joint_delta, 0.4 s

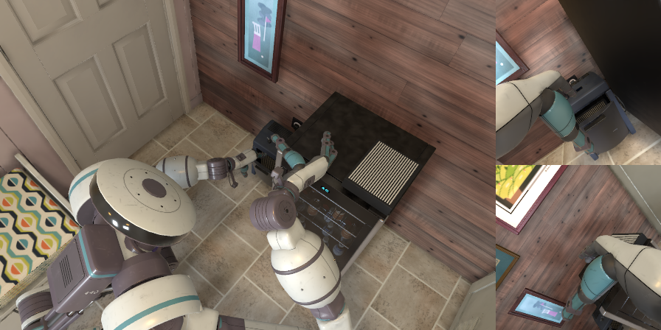R joints 118 34 -34 139 -135 84 -44, 684 25 1019, 33 93 -15, 93 -34 -10, 119, tips 21 -14 152, 30 130 154, 6 130 155. L joints 37 39 -9 114 -12 -45 55, 756 400 337, 45 12 -88, -86 -22 -47, 80, tips 22 12 152, 22 -122 155, 8 -54 93. Torso joints 57. Camera 271 -450 1815, 26 49 -84, 90 -44 2

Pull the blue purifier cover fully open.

R506499500499504502502500 L494473523503503509465501t500500500i500495498m500500500 T495
